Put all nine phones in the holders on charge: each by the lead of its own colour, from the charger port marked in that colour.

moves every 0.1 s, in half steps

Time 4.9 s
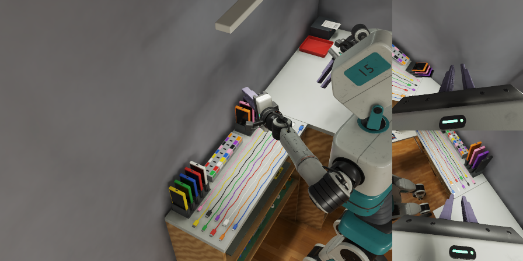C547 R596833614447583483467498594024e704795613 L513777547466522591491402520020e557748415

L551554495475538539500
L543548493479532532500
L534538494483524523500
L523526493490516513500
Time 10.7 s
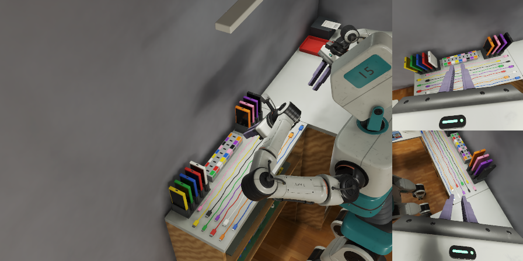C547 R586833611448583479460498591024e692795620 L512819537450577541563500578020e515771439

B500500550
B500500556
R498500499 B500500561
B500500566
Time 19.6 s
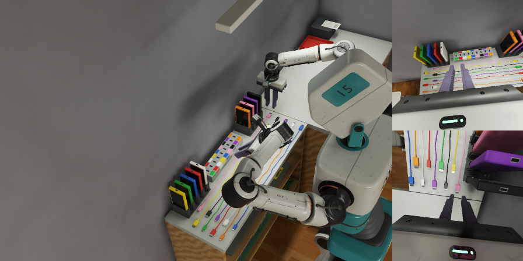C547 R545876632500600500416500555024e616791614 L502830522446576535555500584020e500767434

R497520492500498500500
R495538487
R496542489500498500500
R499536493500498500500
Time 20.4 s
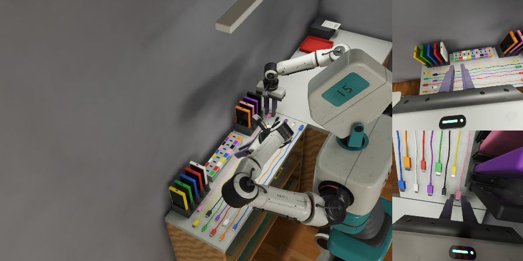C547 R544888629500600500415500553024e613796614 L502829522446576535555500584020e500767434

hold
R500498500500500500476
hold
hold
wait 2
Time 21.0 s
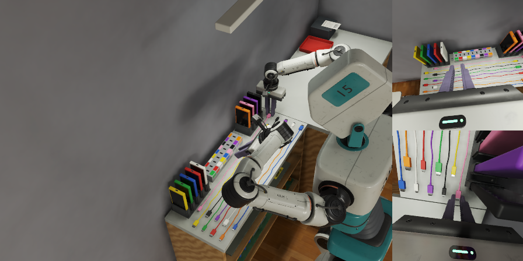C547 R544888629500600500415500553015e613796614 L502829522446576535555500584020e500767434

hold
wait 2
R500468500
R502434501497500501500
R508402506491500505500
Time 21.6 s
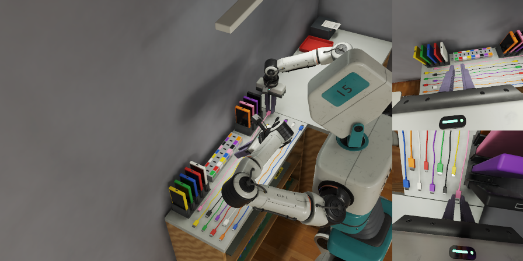C547 R544883630500600500415500553015e615793614 L502830522446577535555500584020e500767434

R517386510485500508500e541466502
R520378514481500513500e544468501
R520378514479500512500e534474498
R522378515479500512500e523478498
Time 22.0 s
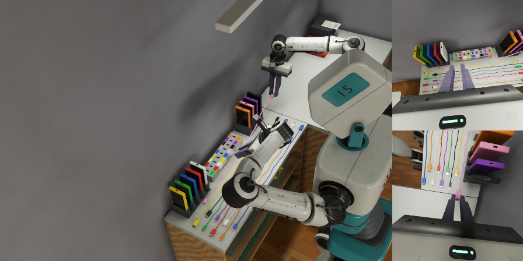C547 R548859632492599489415499553015e624787614 L502830522446577535555500584020e500767434

R523378513479500512500e512478497
R523378513479500512500e503476493
R519378511479500512500e489474490 Le504492500
R515386500476500513500e485476491
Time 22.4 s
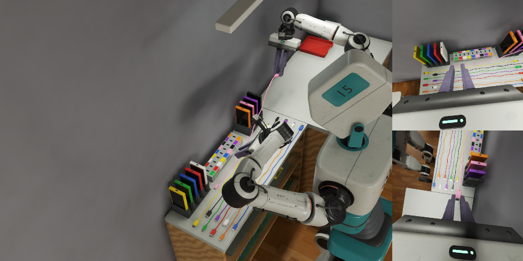C547 R553828635481594471416499554015e626782613 L502829522446576535555500584020e500767434

R510404483473500516500
R494450446467500520500
R477498412460500523500
R468528393460500525500
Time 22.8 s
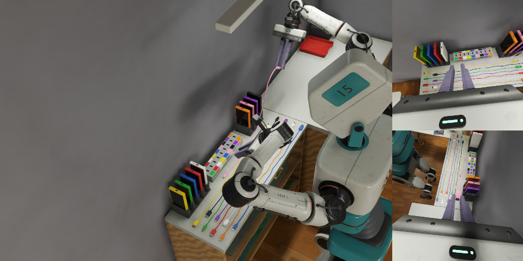C547 R552816624468581450416500554015e630784614 L502829522446576535555500584020e500766434

R465540385460500523500
R464544382460502523500e556550508
R464546384460502523500 L504500502500500500505
R464546384460502525500 L518498517
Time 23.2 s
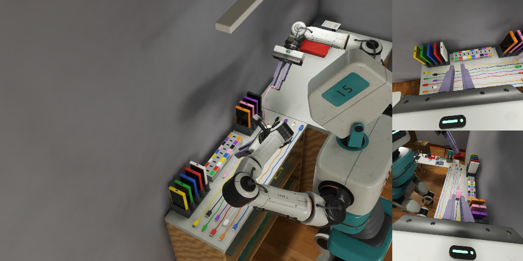C547 R544825600455557431416500554015e642795615 L502830522446577535555500584020e500766434

R464546384460500523500 L540496536
R465546386460500523500 L562494556
R466546387462502524500 L574492568
R466546387463502523500e483544503 L583492574e547470608
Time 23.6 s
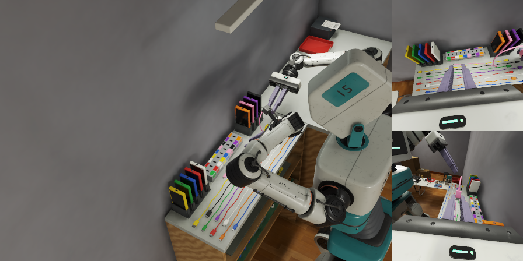C547 R537833578449530420416500554015e644805616 L512828531446577535555500584025e505761451

R468544393464502521500e468546503 L583492574e556474603
R475536416473502516500 L583490574
R483526441482502511500 L575496570
R493514468490500507500 L543514560
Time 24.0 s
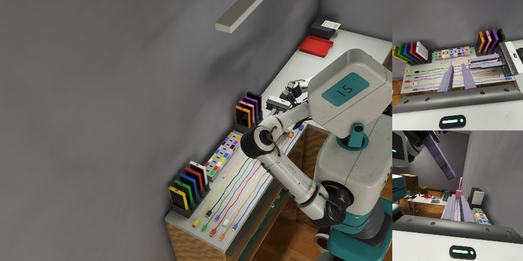C547 R530841558445502416416500555015e638814616 L532827549446577535554500584025e517757473

R498506486 L507534547
R499504497 L483540532
L479534521
L480528515
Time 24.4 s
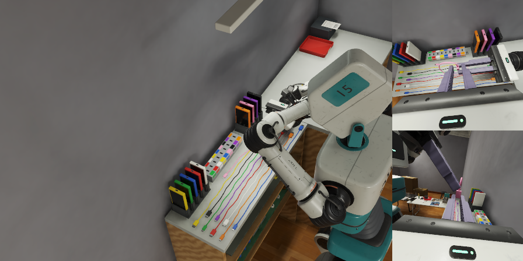C547 R530842556445500416416500555015e637815616 L531834556446577535554500584025e519762480

L482524511
L489514506500500500500
L495506502500500500475
hold
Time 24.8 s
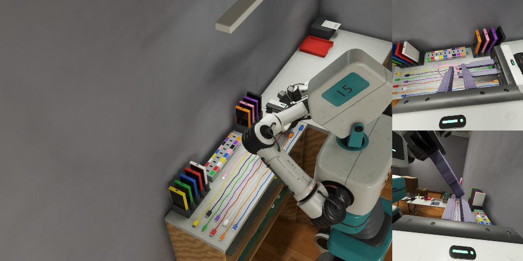C547 R530842556445500416416500555015e637815616 L528838558446577535555500584025e517764480

hold
hold
hold
hold
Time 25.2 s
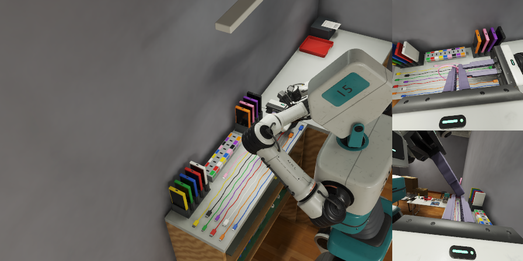C547 R530842556445500416416500555015e637815616 L528838558446577535555500584007e517764480

hold
hold
hold
hold
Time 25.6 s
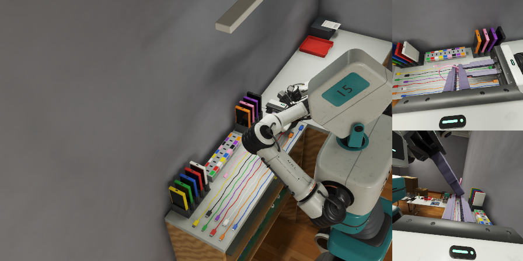C547 R530842556445500416416500555015e637815616 L528838558446577535555500584007e517764480

hold
hold
hold
hold
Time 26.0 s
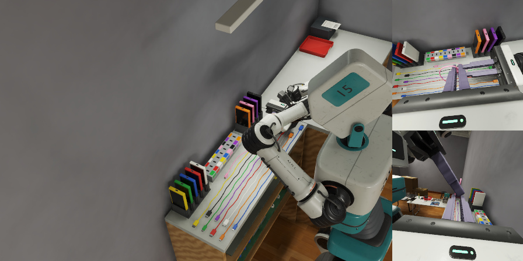C547 R530842556445500416416500555015e637815616 L528838558446577535555500584007e517764480

hold
hold
R500500500500500500513
hold
hold
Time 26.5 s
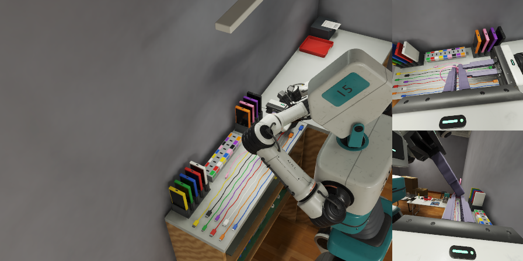C547 R530842556445500416416500555015e637815616 L528838558446577535555500584007e517764480

hold
hold
hold
R506500507
R521500532
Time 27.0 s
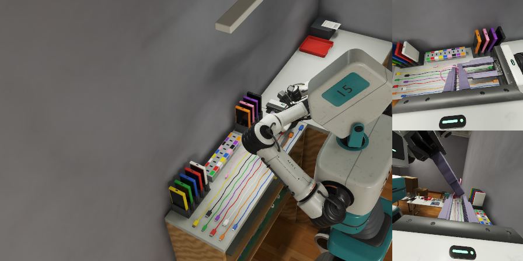C547 R530842557445500416416500555028e638815616 L528838558446577535555500584007e517764480

R535498554504502497500 L494502495
R541494563513508486500 L473508483
R542490561524514476500 L448520474
R539486553532518469500 L425540481
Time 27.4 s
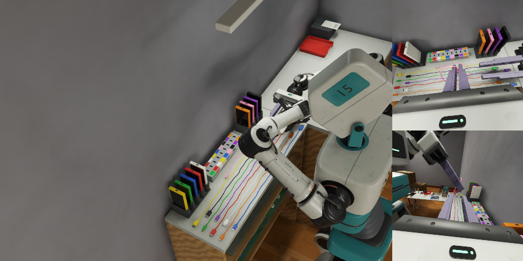C547 R539841569441513420420502560028e650810615 L523840555446577535555500584007e513765476

R535484547535522463500 L414556500e464530477
R531484547537524462500 L417566521
R531486547537524462500 L428564532
R533486548537524462500 L444552529
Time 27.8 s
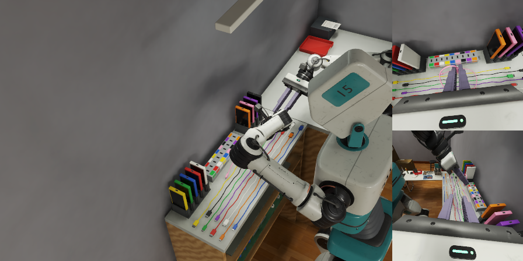C547 R546837579437550440432504574028e663805610 L505853558446577535554500584007e506773474

R533488548537524462500 L467534520
R530488545535522463500 L487514509
R525488540530520468500 L496502503
R519490531524516478500
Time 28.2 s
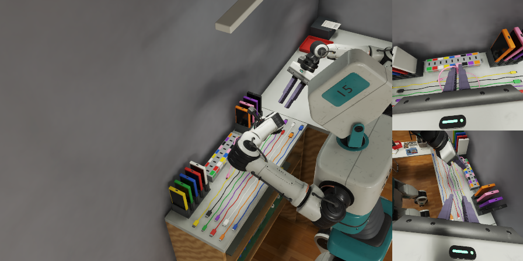C547 R553834589446577466446500584028e662801611 L500857561446577535555500584007e505777475

R511494518516510485500
R506498507
Re498490499
hold
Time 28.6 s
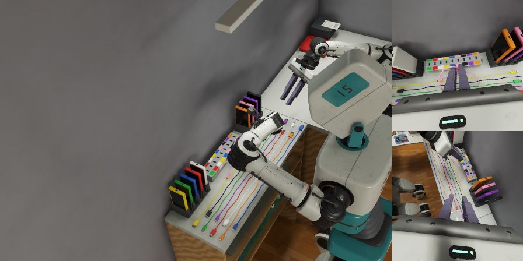C547 R555833592450583474450497587028e660799611 L500857561446577535555500584007e505777475

R500500500500500500500
hold
hold
L478504519
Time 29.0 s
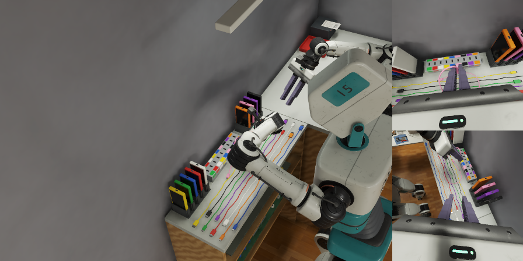C547 R555833592450583474450497587028e660799611 L500857561446577535555500584007e505777475

L455512534
L447526537
L451536534
L461544526
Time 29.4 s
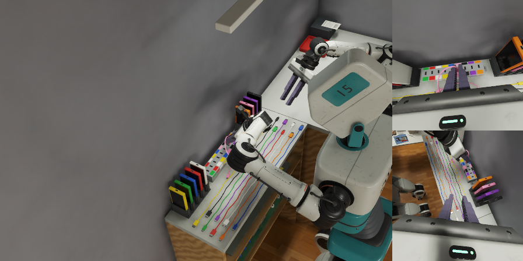C547 R555833592450583474450497587028e660799611 L490862568446577535554500584007e504783478

L473548516e501532518
L480540510e501522512
L486528507
L494514504
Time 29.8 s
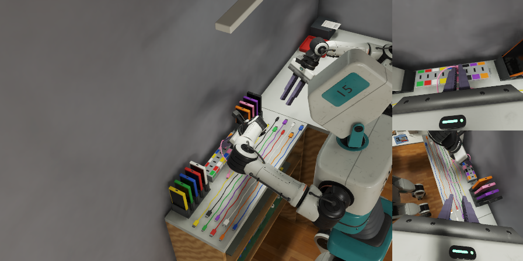C547 R555833592450583474450497587028e660799611 L485872571446577535555500584007e504789481

hold
hold
hold
L500502500
L499506497
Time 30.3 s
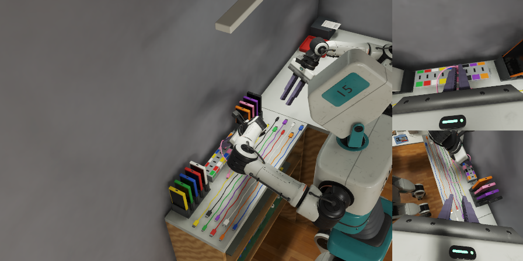C547 R555833592450583474450497587028e660799611 L485872571446577535555500584007e504789481

L501510498
L501512498
L501514498
L503516499
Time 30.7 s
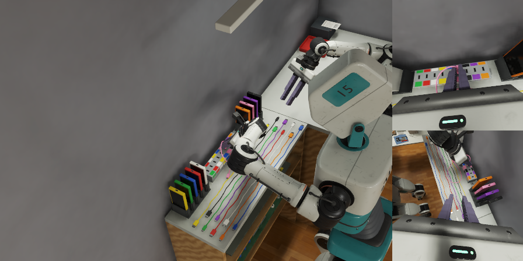C547 R555833592450583474450497587028e660799611 L485873571445576536555500584007e504790481

L504520497
L504524497
L504526495
L506530496
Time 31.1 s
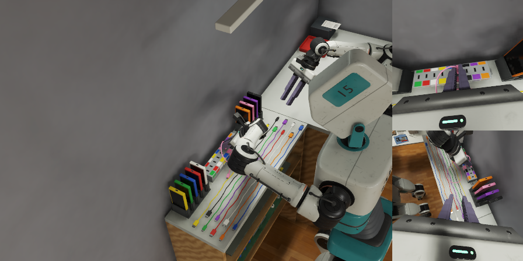C547 R555833591450583474450497587028e660799611 L485873571444575536554500584007e504790481

L506534496
L507536494
L507534494
L510538493
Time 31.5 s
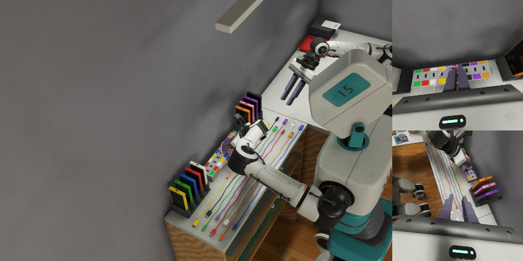C547 R555833591450583474450497587028e660799611 L485874571444574536554500584007e504791482

L510542493
L497504501500500500500
hold
hold
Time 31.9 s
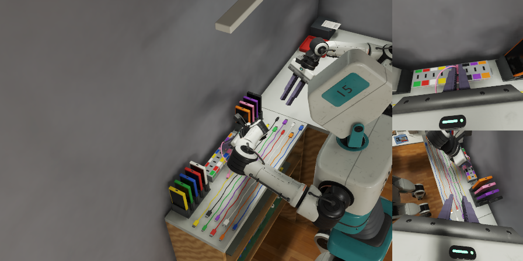C547 R555833592450583474450497587028e660799611 L485874571444574536554500584007e504791482

hold
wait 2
L500500500
hold
hold
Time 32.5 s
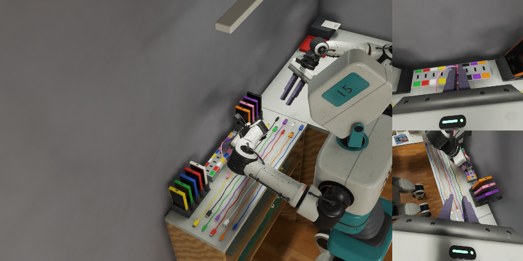C547 R555833592450583474450497587028e660799611 L485874571444574537554500584007e504791482

hold
L500500500500500500510
L500500500500500500509
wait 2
R500502500500500500492
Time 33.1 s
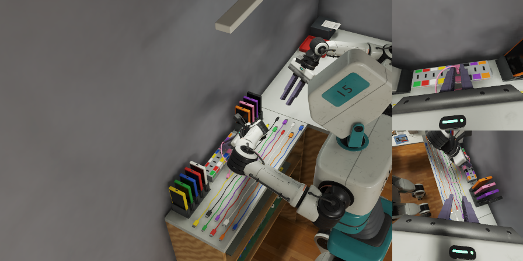C547 R555833592450583474450497587028e660799611 L485874571444574537554500584016e504791482

R497500496500506500500 L510486493
R492498494499516502500 L527464484
R485494489500530504500 L547438471
R480494482500542504500 L562420461
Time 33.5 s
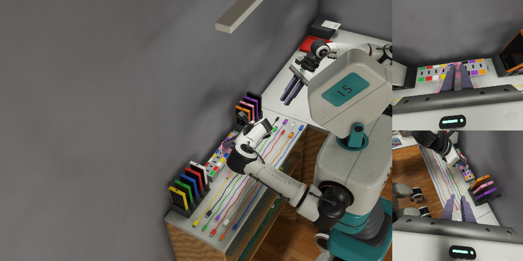C547 R553833590447582480461497592020e660799611 L491867568444574537555500584016e504786479

R477494478498548504500 L568410452498502499500e510430469
R473494478497550505500 L570408449496504498504e515428467
R474494479499552506500 L563418445490514498500
R475494477499554506500 L553436439482532496500
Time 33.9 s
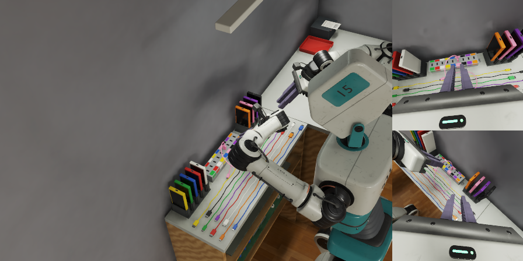C547 R548832586440580501497497600020e655795612 L505848557446576538559502581016e505771471

R473494478497554505500 L539454434474544494500
R471494478497552505500e420442502 L527466433472550494500
R474494479497550505500e412436494 L507484437472552494500
R478494481499546506500 L485502438470552493500
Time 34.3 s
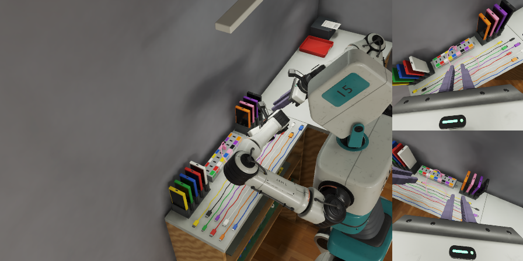C547 R542830581442578524535498594020e639784613 L511840543463584538583512554020e501768452

R483496485497538505500 L468516441470552493500
R486498491498528504500 L456526442472552494500
R494498495499516502500 L452532451472552494500
L450540466472552494500
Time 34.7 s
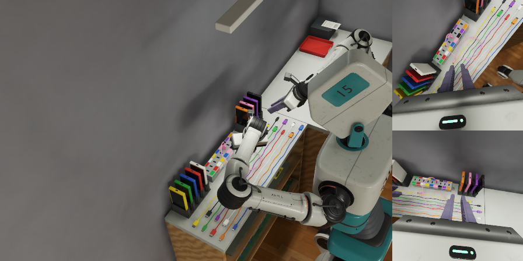C547 R539829579446576535555500584020e626776611 L502845530481593531598515515020e495776438

R500500500 L450550488472552494500
L453558507471552495500
L452562517473552496500
L450562521473552496500
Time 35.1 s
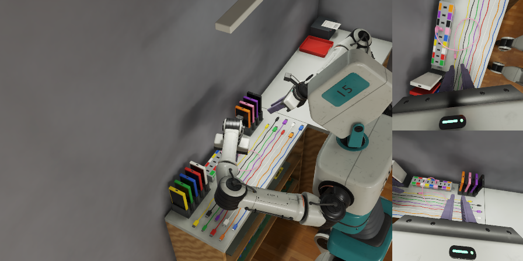C547 R539829579446576536555500584020e625776610 L492857531495599515596509474020e492784446

L454564518476548495500
L462568515479542497500
L473566510487528500500
L489558506495512502500e503524528
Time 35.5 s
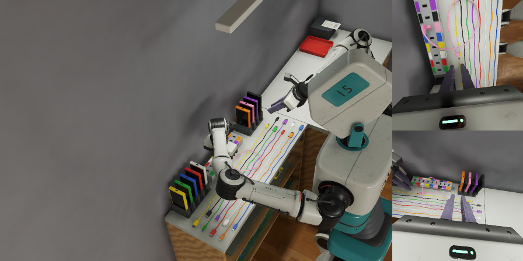C547 R539829579446576535555500584020e625776610 L484870534500600501585500447020e493794460

L496538503e500512509
L498516499
hold
L500500500
